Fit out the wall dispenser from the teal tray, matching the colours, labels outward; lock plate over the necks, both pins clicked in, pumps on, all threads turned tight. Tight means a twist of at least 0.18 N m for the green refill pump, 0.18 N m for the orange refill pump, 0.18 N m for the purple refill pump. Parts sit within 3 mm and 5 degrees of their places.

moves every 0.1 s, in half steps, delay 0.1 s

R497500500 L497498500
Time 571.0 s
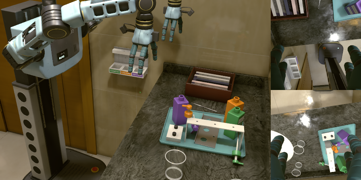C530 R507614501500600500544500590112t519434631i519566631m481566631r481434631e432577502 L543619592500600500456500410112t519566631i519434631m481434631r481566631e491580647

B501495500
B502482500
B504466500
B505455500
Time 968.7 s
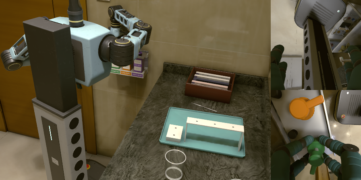C530 R473671673500600500429500430007t519489630i519511630m481512630r481489630e507624605 L406712627506583444599488493112t519566631i519434631m481434631r481566631e339665614

R500498497500654500500r500517492
R500498497500654500500
R500496497501654499500e496500501
R500496497500652500500
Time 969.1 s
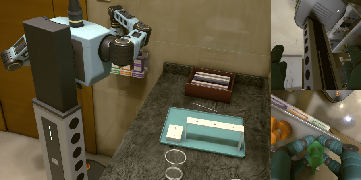C530 R473672673500600500400500503004t519491629i519511630m481512630r481489630e507625605 L406712627506583444599488493112t519566631i519434631m481434631r481566631e339665614

R500498497500652500500
R502498496501652501500
R502498496503652500500
R502496496501652499500
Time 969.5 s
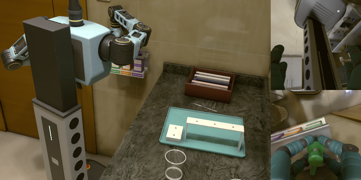C530 R473672673500600500433500574004t519491629i519511630m481512630r481489630e507626605 L406712627506583444599488493112t519566631i519434631m481434631r481566631e339664614

R502496496500654500500e496504501
R500496497500654500500
R500496497501654501500
R500498497501652501500
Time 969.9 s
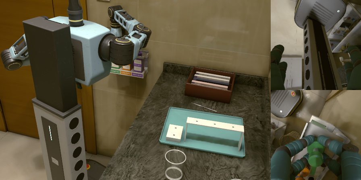C530 R473672673500600500508500600004t519491629i519511630m481512630r481489630e506627605 L406712627506583444599488493112t519566631i519434631m481434631r481566631e339664614

R502498496501644501500
R502496496500608500500e497502500
hold
R500496497
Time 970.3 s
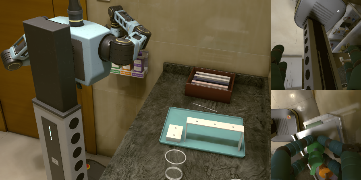C530 R473672673500600500573500569004t519491629i519511630m481512630r481489630e506629605 L406712627506583444599488493112t519566631i519434631m481434631r481566631e339664614

R500496497501510499500t499504498i500490496m500491496r500511495
hold
hold
Rt499505498i500490496
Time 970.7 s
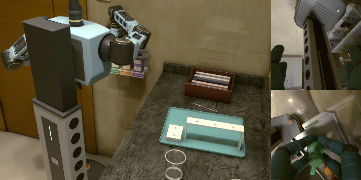C530 R473672673501600500576500565005t519490629i519511630m481512630r481489630e506628605 L406712627506583444599488493112t519566631i519434631m481434631r481566631e339664614

hold
Rt499501499i500495498m500495498r500506497
R502496496500496500500t499494501i500504500m500503500r500497500
R500496494500492500500t499489501i500510501m500508501r500491500
R500494494500488500500t499489501i500511501m500509501r500490500
R500494494500482500500t500492501i500510501m500508501r500491501
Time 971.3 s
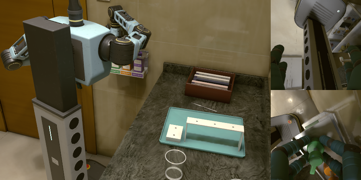C530 R473671673501600500573500569024t518479631i519520631m481519631r481480630e506628605 L406712627506583444599488493112t519566631i519434631m481434631r481566631e339664614

R500496497500470500500t500497501i500504501m500504501r500496501
R500498497500436500500i500501500
R500500497500400500500t500501500
R500500497500372500500
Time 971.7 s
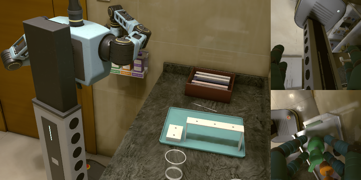C530 R473671673501600500545500589028t518478631i519522631m481522631r481478631e506628605 L406712627506583444599488493112t519566631i519434631m481434631r481566631e339664614

R502500496499356501500
R502498496499350501500m500499500r500501500e504486499
R502498496500348500500
R500498497500348500500
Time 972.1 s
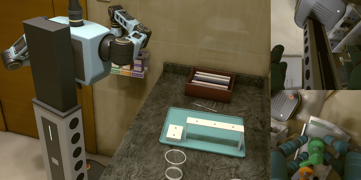C530 R473671673500600500468500595026t518480631i519522631m481522631r481478631e507626605 L406712627506583444599488493112t519566631i519434631m481434631r481566631e339664614

R500500497500348500500
R500500497500348500500
R500500497500348500500
R500500497500348500500t500498500
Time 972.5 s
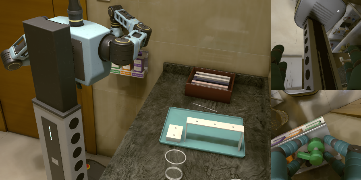C530 R473671673500600500414500551027t518479631i519522631m481521631r481479631e507626605 L406712627506583444599488493112t519566631i519434631m481434631r481566631e339664614

R500498497500348500500t500499500e500490500
R502498496500348500500
R502498496500348500500t500501500
R500498497500346500500
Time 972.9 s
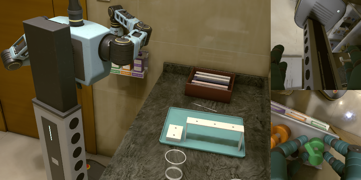C530 R473671673500600500404500474028t518478631i519522631m481521631r481479631e507624605 L406712627506583444599488493112t519566631i519434631m481434631r481566631e339664614

R500500497500346500500
R500500497501346499500e500488503
R500500497501348499500
R501500499501348499500
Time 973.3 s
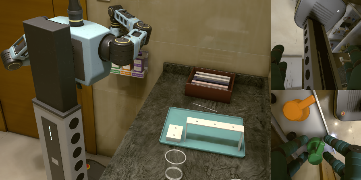C530 R473671673500600500462500407027t518479631i519522631m481521631r481479631e507623605 L406712627506583444599487493112t519566631i519434631m481434631r481566631e339665614

R501500499500356500500
R501500499500392500500
R500500497500436500500
R500500497
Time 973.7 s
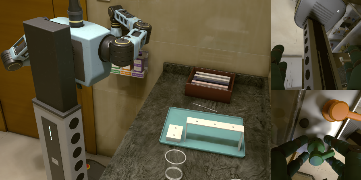C530 R473671673500600500516500401027t518479631i519522631m481520631r481479631e507623605 L406712627506583444599488493112t519566631i519434631m481434631r481566631e339665614

Rm500502500
hold
hold
R502500496500502500500t500505500i500495500m500496500r500506500
R502500496500504500500i500490500
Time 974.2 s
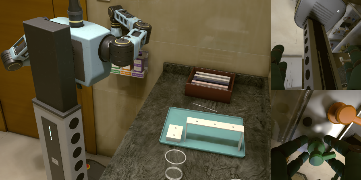C530 R473672673500600500519500402027t518479631i519522631m481520631r481479631e507623605 L406712627506583444599488493112t519566631i519434631m481434631r481566631e339665614

R500500497500508500500t500505500i500496500r500506500
R500498497500510500500t500505500i500495500m500496500r500506500
R500498497500518500500t500504500i500501500m500496500
R500498497500530500500t500501500i500498500m500499500r500502499
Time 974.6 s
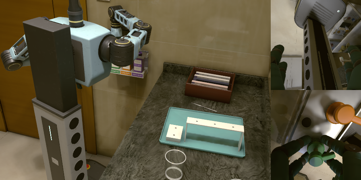C530 R473672673500600500513500401014t518486631i519516631m481515631r481486632e507623605 L406712627506583444599488493112t519566631i519434631m481434631r481566631e339665614

R500498497500564500500t500504498i500491497m500492497r500509496
R500498497500600500500t500508496i500484493m500486494r500515493e497498500
R500498497501630499500t500507497i500487495m500487495r500513495
R500498497501644499500t500506497i500488494m500487494r500514493
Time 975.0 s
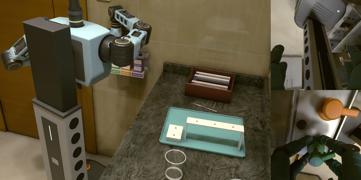C530 R473672673500600500480500402007t519489630i519512630m481513630r481487631e507624605 L406712627506583444599488493112t519566631i519434631m481434631r481566631e339664614

R500498497500650500500t500507497i500487494m500486493r500516492
R500498497500652500500t500508497i500486494m500484493r500518492
R500496497500652500500m500485493r500518492e496500501
R500496497500652500500
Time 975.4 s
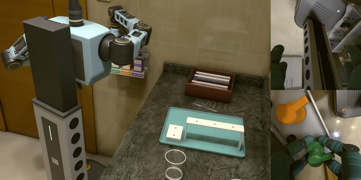C530 R473672673500600501416500445005t519490629i519510629m481512630r481488630e507625605 L406712627506583444599488493112t519566631i519434631m481434631r481566631e339664614

R500496497500652500500
R502496496499654501500
R502496496500654503500
R502496496501654501500
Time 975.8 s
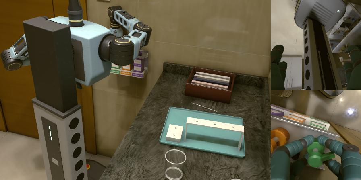C530 R473672673501600500405501533004t519490629i519510629m481512629r481488630e507626605 L406712627506583444599488493112t519566631i519434631m481434631r481566631e339664614

R502496496501652501500e497500503
R502496496501652501500
R502496496500652503500
R502496496501654501500
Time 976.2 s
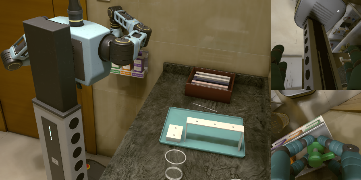C530 R473672673501600500458500591004t519490629i519510629m481512629r481488630e507626605 L406712627506583444599488493112t519566631i519434631m481434631r481566631e339664614

R502496496501654501500
R502496496501654501500
R502496496501652501500e496506501
R502496496501646501500
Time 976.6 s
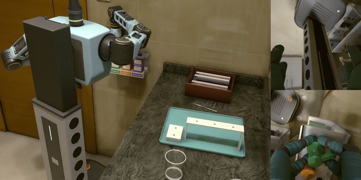C530 R473672673501600499537500593004t519490629i519510629m481512629r481488630e506628605 L406712627506583444599488493112t519566631i519434631m481434631r481566631e339664614

R500496497503608500500
R499496496503564500500
hold
hold
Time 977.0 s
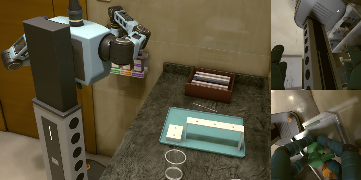C530 R473673673500600499575500566004t519490629i519510629m481511629r481488630e505629605 L406712627506583444599488493112t519566631i519434631m481434631r481566631e339664614

hold
hold
R502494496503498500500t499506497r500516492
R502494496503496500500t499502499i500492497m500492496r500510495
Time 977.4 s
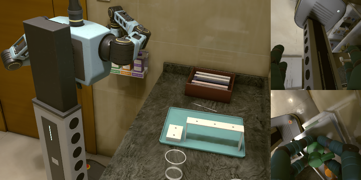C530 R473673673500600499576500565004t519490629i519510629m481511629r481488630e505629605 L406712627506583444599488493112t519566631i519434631m481434631r481566631e339664614

R500492494503494500500t499494501i500503501m500502500r500499499
R500490494503490500500t499489502i500510502m500510502r500492501
R500490494501482501500t499489502i500511502m500511502r500491501
R500492494500470500500t500491501i500510501m500510501r500491500
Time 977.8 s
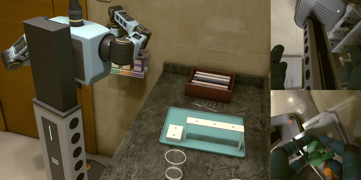C530 R473671673500600500571500570024t518480631i519520631m481520631r481481631e506628605 L406712626506583444599488493112t519566631i519434631m481434631r481566631e339664614

R500496497500436500500t500497500i500507500m500504500r500495500
R500498497500398500500i500505500m500501500r500498500
R500500497500370500500t500501500i500501500
R500498497500356500500i500498500e503486500
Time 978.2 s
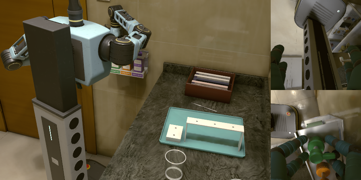C530 R473671673500600500537500593031t518478631i519525631m481522631r481478631e506628605 L406712627506583444599488493112t519566631i519434631m481434631r481566631e339664614

R500498497500350500500i500497500
R500498497500348500500
R500498497500348500500
R502500496500348500500
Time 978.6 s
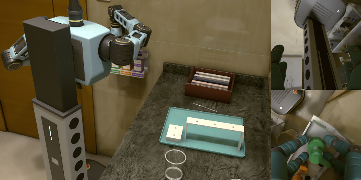C530 R473671673500600500459500591027t519479631i519522631m481522631r481478631e507626605 L406712627506583444599488493112t519566631i519434631m481434631r481566631e339664614

R502500496500348500500
R502500496500348500500
R501500499500348500500e501490499
R500498497500348500500
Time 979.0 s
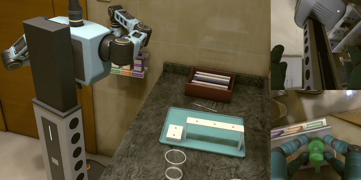C530 R473671673500600500406500533027t519479631i519522631m481522631r481478631e507626605 L406712627506583444599488493112t519566631i519434631m481434631r481566631e339664614

R500498497500346500500
R500498497500346500500
R500498497500346500500
R500500494500348500500e500492500
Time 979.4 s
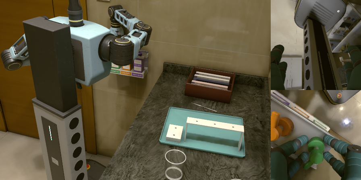C530 R473671673500600500411500454027t519479631i519521631m481522631r481478631e507624605 L406712627506583444599488493112t519566631i519434631m481434631r481566631e339664614

R502500496500348500500
R500500497501348499500
R501502499501348499500r500501500
R500504500501354499500
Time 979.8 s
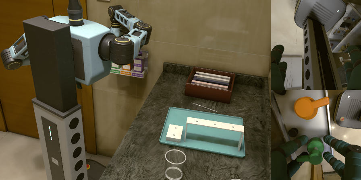C530 R473671673500600500481500402027t519479631i519522631m481522631r481478631e507623605 L406712627506583444599488493112t519566631i519434631m481434631r481566631e339663614

R501504499500392500500
R500502497500436500500
hold
hold
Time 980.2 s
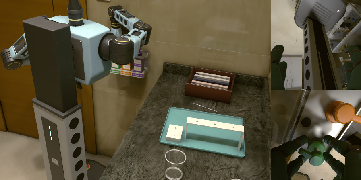C530 R473672673500600500517500402027t519479631i519522631m481519630r481479631e507623605 L406712627506583444599488493112t519566631i519434631m481434631r481566631e339663614

Rm500503501
hold
Rt500505500i500495500m500498501r500505500
R500500497500502500500m500497501
R500500497500504500500t500505500i500495500m500497501r500505500
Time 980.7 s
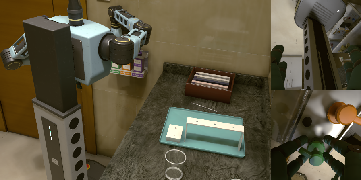C530 R473672673500600500518500402023t519481631i519520631m481518631r481480631e507624605 L406712627506583444599488493112t519566631i519434631m481434631r481566631e339663614

R500500497500506500500t500505500i500495500m500496500r500505500
R500498497500510500500t500499500i500495500m500495500r500505500
R500498497500518500500t500502499i500498499m500497499r500502499
R502498496501532499500t500505498i500494497m500492497r500506497
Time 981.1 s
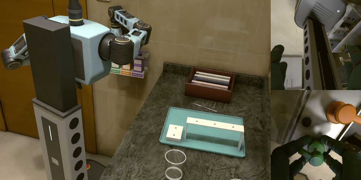C530 R473672673500600500514500401015t519483631i519514631m481515631r481486631e507624605 L406712627506583444599488493112t519566631i519434631m481434631r481566631e339663614

R502500496501568499500t500509496i500490495m500488495r500511495e501498499
R502498496501608499500t500508497i500489496m500488495
R500498497501640501500r500510496
R500496497501656501500t500506498i500489496m500488495r500511496e499500501
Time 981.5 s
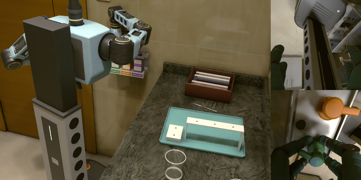C530 R473673673500600500468500405008t519488629i519512630m481513630r481488630e507624605 L406712627506583444599488493112t519566631i519434631m481434631r481566631e339663614

R500496497501662501500t500507497i500488494m500486493r500513494
R500496497501664499500t500508497i500486493m500484492r500514493
R500496497501664499500
R500496497501664499500t500508498i500486494m500484493r500514494
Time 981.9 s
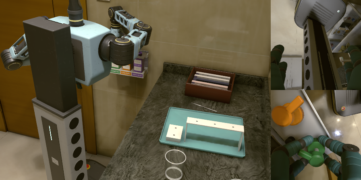C530 R473673673500600500412500453006t519488629i519511629m481512630r481489629e507625605 L406712627506583444599488493112t519566631i519434631m481434631r481566631e339664614

R502496496500666500500e497504500
R502496496500666500500
R502496496500666500500t499508497i500485493m500483492r500515493
R500496497501660499500
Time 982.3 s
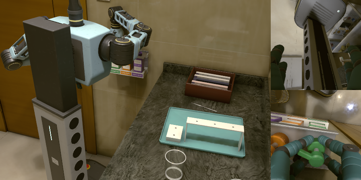C530 R473673673500600500412500547006t519489629i519511630m481512630r481490629e507626605 L406712627506583444599488493112t519566631i519434631m481434631r481566631e339664614

R500496497500628500500
R500494497499592499500
R502494496499562499500
R502494496499546499500e497494500
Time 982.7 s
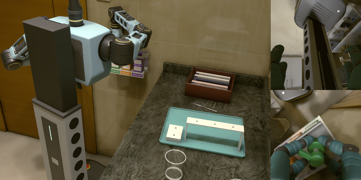C530 R473673673500600500453500588006t519489629i519511629m481511630r481490629e507627605 L406712627506583444599488493112t519566631i519434631m481434631r481566631e339664614

R502494496500540500500
R502494496500538500500
R502494496500538500500
R502494496499538499500
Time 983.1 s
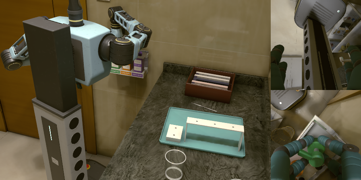C530 R473673673500600501473499596006t519489629i519511629m481511630r481490629e507627605 L406712627506583444599488493112t519566631i519434631m481434631r481566631e339664614

R502496496499538499500
R502496496500538500500
R502496496500538500500
R503494497500538500500
